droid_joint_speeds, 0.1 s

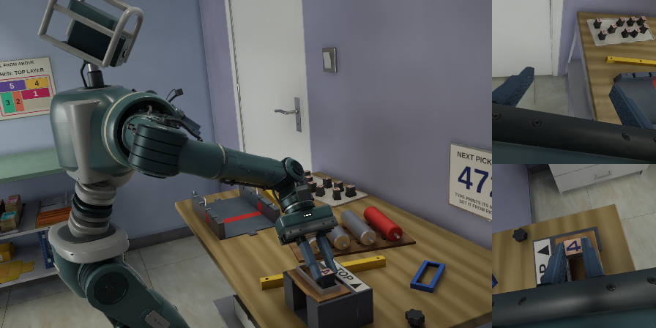R joints 75 113 -99 118 -135 86 120, 188 -649 913, -17 -65 -74, -97 26 0, 23. L joints 34 88 -33 124 -97 42 7, 473 303 1027, 66 -39 -64, -50 -86 0, 110. Torso joints 387. Base. Camera -352 -1215 1353, 54 80 -27, 81 -58 -10

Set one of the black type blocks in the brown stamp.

[-0.01, 0.00, -0.02, 0.00, -0.01, -0.02, 0.02, 1.00, 0.01, -0.01, 0.00, 0.00, -0.01, 0.02, 0.01, 0.00, 0.000, 0.000, 0.000, 0.00]
